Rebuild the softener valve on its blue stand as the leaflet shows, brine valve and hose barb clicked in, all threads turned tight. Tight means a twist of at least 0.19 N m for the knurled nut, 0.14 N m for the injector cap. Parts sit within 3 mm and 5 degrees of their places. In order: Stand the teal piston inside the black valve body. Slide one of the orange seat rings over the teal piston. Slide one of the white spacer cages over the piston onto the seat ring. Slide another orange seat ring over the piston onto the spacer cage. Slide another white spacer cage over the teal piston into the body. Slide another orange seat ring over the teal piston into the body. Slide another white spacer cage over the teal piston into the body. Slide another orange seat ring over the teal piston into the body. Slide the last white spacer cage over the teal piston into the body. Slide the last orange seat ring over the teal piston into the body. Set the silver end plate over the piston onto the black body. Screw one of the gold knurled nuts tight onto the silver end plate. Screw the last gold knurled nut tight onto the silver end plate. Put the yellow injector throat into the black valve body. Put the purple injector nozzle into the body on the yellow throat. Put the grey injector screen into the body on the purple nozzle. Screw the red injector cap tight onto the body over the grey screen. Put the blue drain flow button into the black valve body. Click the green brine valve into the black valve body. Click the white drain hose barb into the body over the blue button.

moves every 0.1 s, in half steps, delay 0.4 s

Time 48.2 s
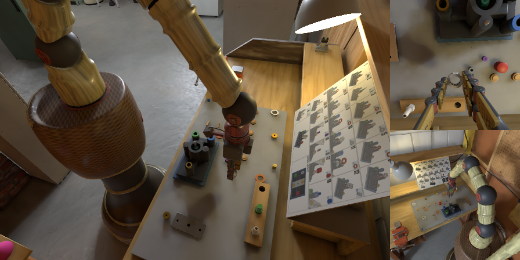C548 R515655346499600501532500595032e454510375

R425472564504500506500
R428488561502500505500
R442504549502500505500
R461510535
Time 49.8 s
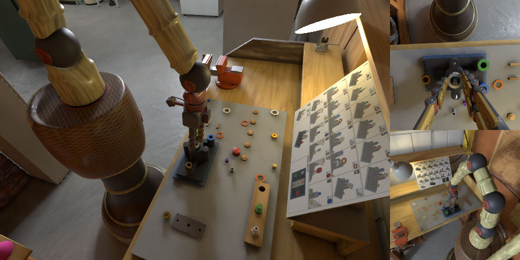C548 R486650371492600503532500595032e438493389

hold
hold
hold
R497496501
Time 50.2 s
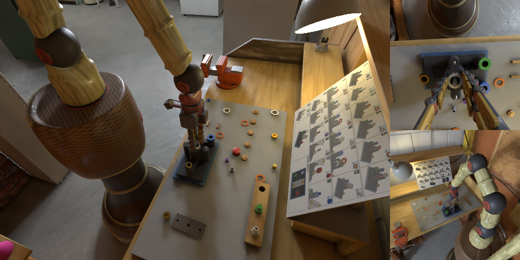C548 R486652371500600500533500595032e436493390

R496496500498500499511
hold
hold
hold
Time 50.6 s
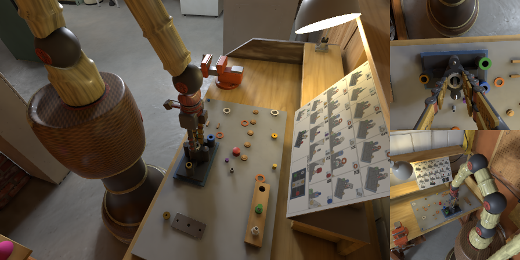C548 R486652371500600500533500595032e436493390

hold
hold
hold
hold
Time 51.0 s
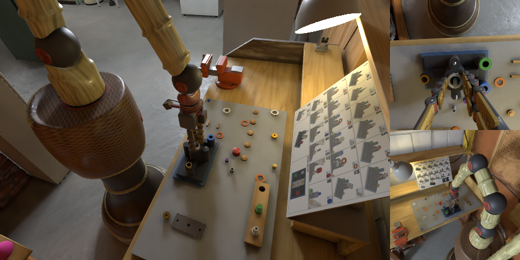C548 R486652371500600500533500595033e436493390

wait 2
R499482502
R499466502
R497456503
R499456506
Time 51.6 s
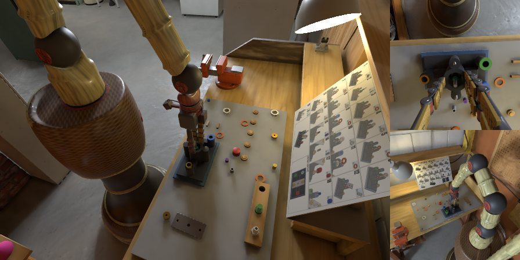C548 R486652371500600500533500595043e436493390

R513462521500506500500
R527472538500510500500
R543486557502514501500
R555500574502516501500
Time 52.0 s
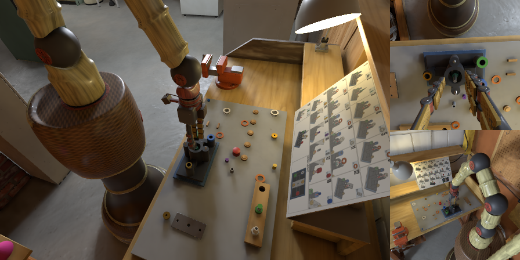C548 R486645371500600500533500595043e432490391

R558520579500518500500
R555536576501518498500
R546554565501518498500
R539566556501518498500
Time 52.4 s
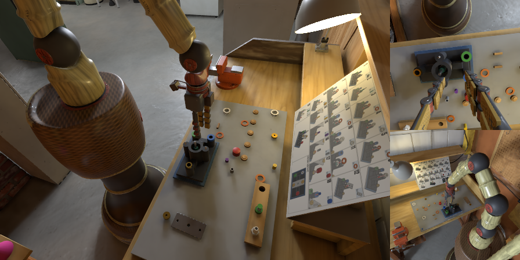C548 R493641381500600500540500591043e432488396

R529576543503518499500
R522576531502516496500
R510564517501512498500
R502546510501510498500
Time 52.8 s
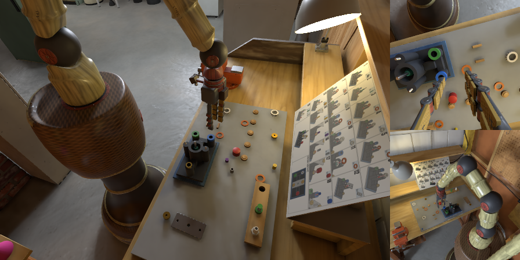C548 R505651396499600499552501585043e444495403

R500522504
hold
hold
hold
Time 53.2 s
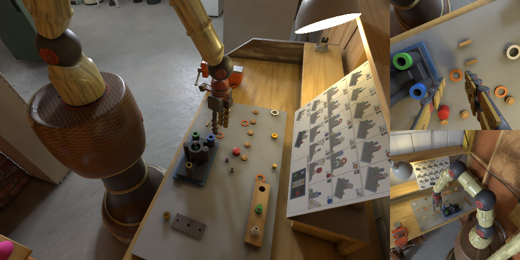C548 R510666402499600499561501579043e455506406

hold
hold
R498500499
hold
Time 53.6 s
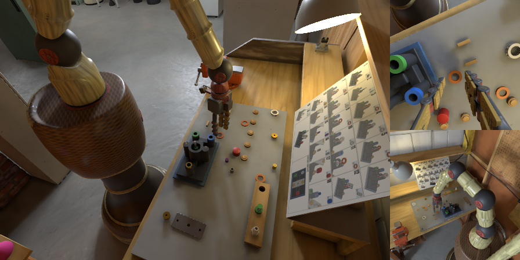C548 R510668402500600500563500578043e457508406

hold
hold
R497514501
R497530501
R497534501
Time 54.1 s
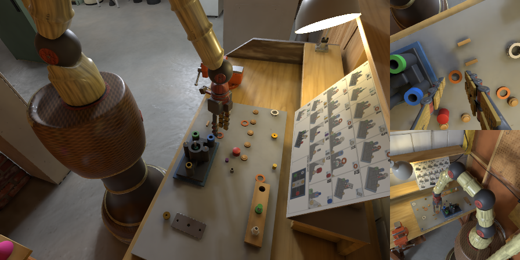C548 R510668402500600500563500578043e457509406

R500522500
R496510500
hold
hold
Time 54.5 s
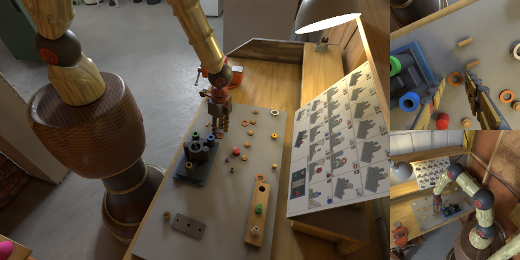C548 R510672402500600500563500578043e459511405

R497500501500500500490
R497500501500500500490
R497500501500500500490
hold
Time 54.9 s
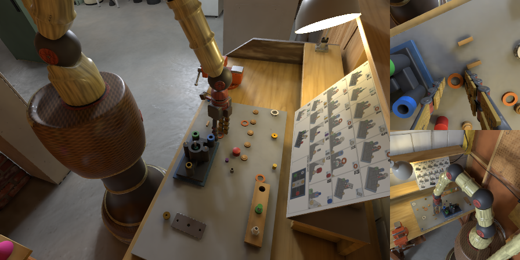C548 R510675402500600500563500578043e460514405

hold
R497500501500500500491
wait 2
R496500500500500500494
hold
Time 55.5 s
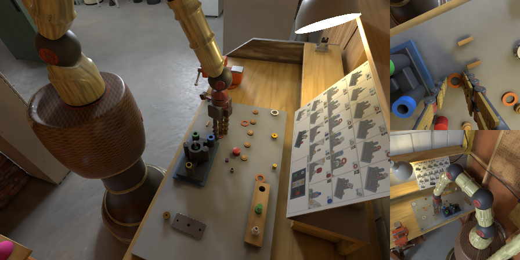C548 R510675402500600500563500578034e461514405

hold
hold
R496482500500498500500
R496464498500496500500
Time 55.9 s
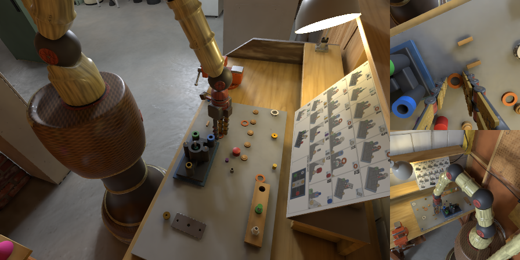C548 R510675402500600500563500578033e461514405

R499438491500492500500
R494422482500490500500
R492410468500486500500
R488410456499484502500
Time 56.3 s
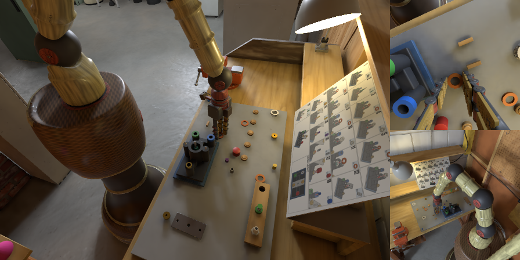C548 R510674402500600500562500578033e460513405

R484416445499486502500
R479426437499486502500
R471436431499484502500
R463446430499484502500
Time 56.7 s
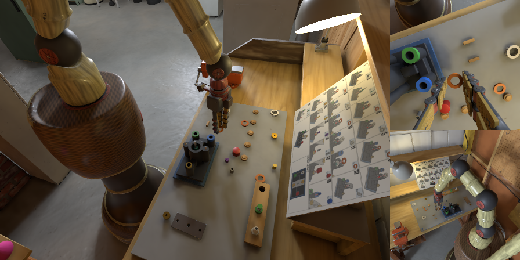C548 R509659398501600500556499583033e451502403

R452464438499486502500
R447482447497488501500
R440502461497490501500
R439514474498490499500
